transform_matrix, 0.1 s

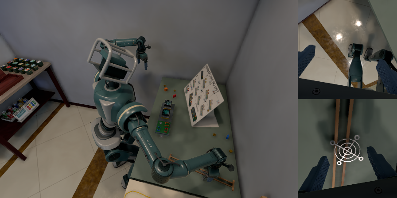R 311 -607 49, -1 -1 -100, -61 -79 1, 69. L 385 288 280, 0 0 -100, 0 -100 0, 110. Base. Camera -154 -761 1011, 35 63 -69, 86 -51 -2
right matrix: 0.794 -0.608 -0.014 0.311 -0.608 -0.794 -0.005 -0.607 -0.008 0.012 -1.000 0.049; gripper: 0.069
left matrix: 1.000 0.001 0.001 0.385 0.001 -1.000 0.000 0.288 0.001 0.000 -1.000 0.280; gripper: 0.110
base: 0.000 0.000 0.000

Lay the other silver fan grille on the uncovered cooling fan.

right matrix: 0.793 -0.609 -0.014 0.310 -0.609 -0.793 -0.006 -0.606 -0.007 0.013 -1.000 0.045
